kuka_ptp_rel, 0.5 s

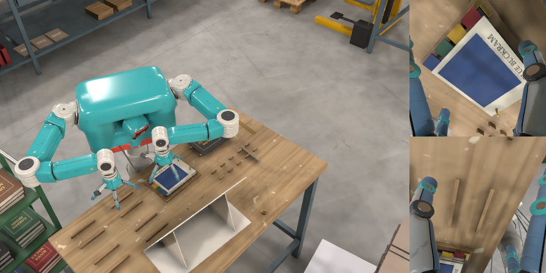R joints 80 50 -67 119 89 -92 -93, 383 -144 94, 2 0 -100, -100 5 -2, 126, tips 0 -73 123, 95 0 110, 0 72 124, -96 0 109. L joints 83 41 -70 124 -90 92 -52, 325 93 87, 0 2 -100, -88 -47 -1, 126, tips 0 72 123, 96 0 109, 0 -73 123, -94 0 111. Torso joints 426. Base. Camera 1536 -75 1494, -68 20 -71, 32 95 -4

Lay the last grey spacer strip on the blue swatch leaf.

R: PTP_REL {A1 0.02, A2 -0.13, A3 -0.03, A4 -0.22, A5 -0.06, A6 0.02, A7 -0.10}
L: PTP_REL {A1 -0.07, A2 0.07, A3 -0.05, A4 0.03, A5 -0.08, A6 -0.03, A7 -0.06}
L: GRIP(125.5)
L: SET_ring({ring_x -0.2, ring_y 0.0, ring_z -1.0})
SET_base({forward 1.8, left -9.0, turn_left 11.35})
